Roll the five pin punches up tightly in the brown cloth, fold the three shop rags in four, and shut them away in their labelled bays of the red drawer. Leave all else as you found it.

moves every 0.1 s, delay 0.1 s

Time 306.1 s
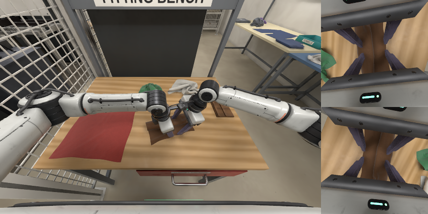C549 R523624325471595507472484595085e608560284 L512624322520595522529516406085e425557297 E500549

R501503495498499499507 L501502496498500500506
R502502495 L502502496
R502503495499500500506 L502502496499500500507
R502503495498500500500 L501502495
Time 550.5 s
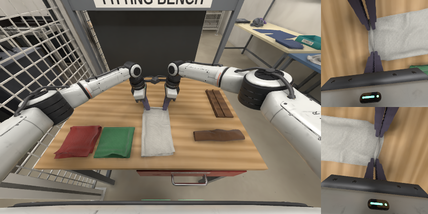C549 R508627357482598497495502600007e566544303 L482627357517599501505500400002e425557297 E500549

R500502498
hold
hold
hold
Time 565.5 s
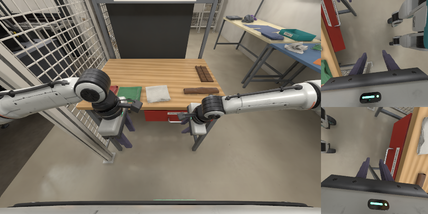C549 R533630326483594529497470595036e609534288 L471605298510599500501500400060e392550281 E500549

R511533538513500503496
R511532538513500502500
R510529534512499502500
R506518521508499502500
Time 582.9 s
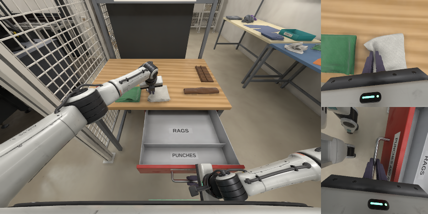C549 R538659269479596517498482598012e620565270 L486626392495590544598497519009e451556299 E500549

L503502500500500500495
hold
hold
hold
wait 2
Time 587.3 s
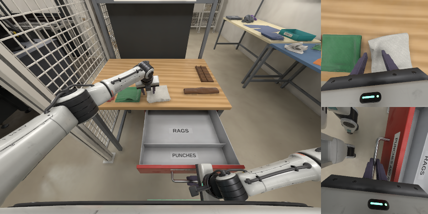C549 R538659269479596517498482598012e620565270 L481625391495590544598497518056e443557299 E500549

hold
L500494500500500500503
L501487500500500500506
L501484500
L501486500
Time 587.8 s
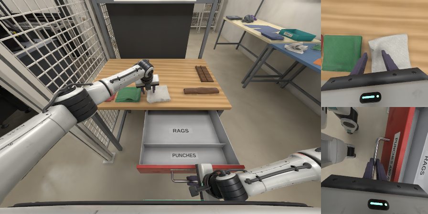C549 R538659269479596517498482598012e620565270 L481622391495590544598497519057e443556299 E500549

L500491500
hold
hold
hold
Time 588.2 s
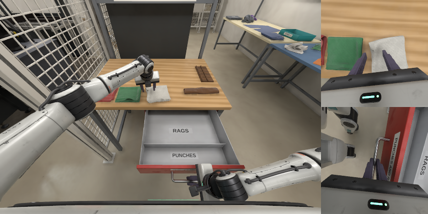C549 R538659269479596517498482598012e620565270 L481618391495590544598497519062e442554299 E500549

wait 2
R500501500500500500510 L511501502502500501509
R500501500500500500516 L522501505505500503518
L526501505506500504500
R500500500 L524501504506499503500
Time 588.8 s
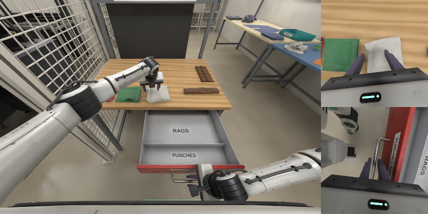C549 R538659268479596517498483598028e620565270 L487618392492587548598499518080e447554299 E500549

R500495500499500502500 L517504503
R501489499498499504500e510486495 L509507501502500501500
R502486499499499505500e513483492 L506507500
R502486498499499505500 L506507500
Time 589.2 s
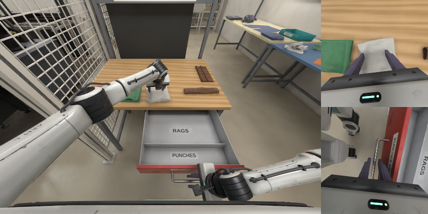C549 R538656268475596515498484599028e622562269 L493621393490585552598500519080e456555298 E500549

R502486498498499505500 L506507500
R502486498498499506500e516487480 L506508500
R501482498497499511500e522482468 L504506500
R500478498496499515500e524477460 L501504500
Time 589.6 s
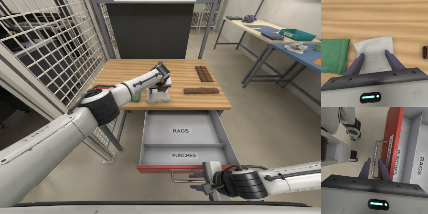C549 R539650267466593512498487599028e629556262 L496624393490585552598500519080e461555297 E500549

R500475499495498517500e521475458 L500504500
R500474500495498517500e515478462 L500504500
R499476502496499516500e511483468 L500504500
R499478501496499515500e507488473 L500503500
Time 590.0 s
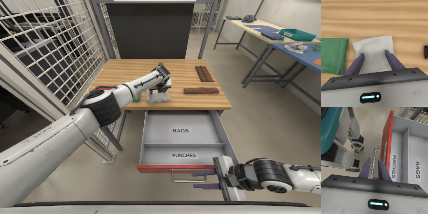C549 R539638267444582504499494600028e638545245 L496625394490585552598500519080e462556297 E500549

R500482508500499511507
R499488522507500503500 L500501498
R499492532512501497514 L501502498499501499500
R499494535513501496500 L500501498
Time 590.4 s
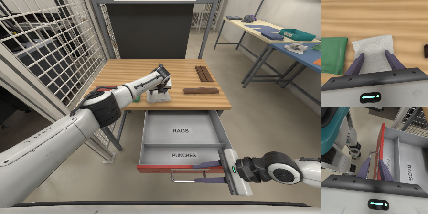C549 R539632274435576508499489599042e640542238 L496626393490585552598500519080e462556296 E500549

R501494535513501496506 L501501497
R501494536513501496500 L501501497499501500500
R501493536513501495507 L501501496
R501493535513501495500 L501501497499500500500
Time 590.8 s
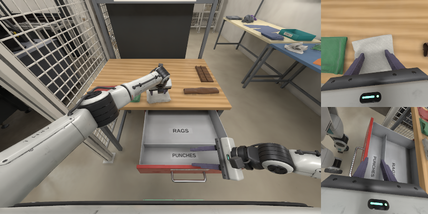C549 R539629289440576524499469595055e639543242 L497626392491585551599500517080e460557297 E500549

R501495532513502495505 L501501495499501500500
R500498527512504495500 L504501490498502500500
R500498523511506494505 L504501487498502500500
R500498522511507494500 L505501485498503500500
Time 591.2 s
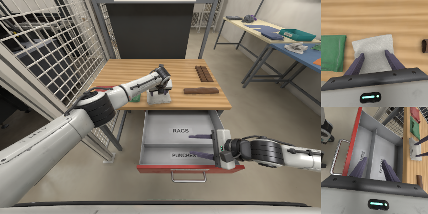C549 R539627302447575540499452588065e637546247 L498626389492586550599500515080e457558297 E500549

R500497522512506494505 L505501485498503500500e487501502
R500498522512506494500e492513516 L505501486498503500500e490499502
R500498521512506493505 L505501486498503500500
R500497522512506493500 L506501486498503500500
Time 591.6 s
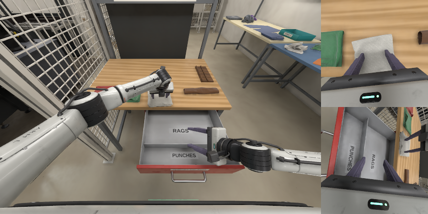C549 R538626312459570558502437578075e634551253 L500626383494587549599500511080e451559298 E500549

R501497521511506494505 L505501486498502500500
R501497521511506494500 L506501486498502500500
R500497521511506494505 L505501486497503500500
R500498520511506494500 L505501486497503500500
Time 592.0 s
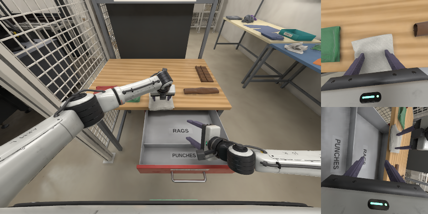C549 R538625321471562572502425566085e629559260 L503626376496588547600500507080e447560298 E500549

R500497520511506493505 L505501486498503500500
R500497520511506493500 L506501486498503500500
R500497516509505495500 L504501489
R500498508505502498500 L502501494499501500500
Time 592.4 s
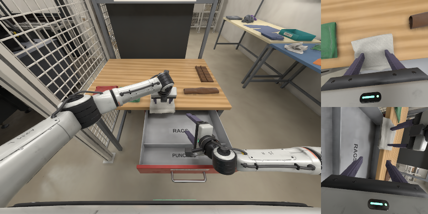C549 R538624330483552584500415552090e622567266 L505626370499590544600500503080e445561297 E500549

hold
hold
hold
hold
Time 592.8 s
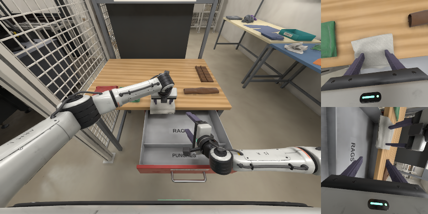C549 R538623331484549586499413550090e620569267 L505626369499590544600500502080e444561297 E500549

hold
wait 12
L500489501
R498501501501501500497 L497478501
R490501507503503499500e485509513 L481478506
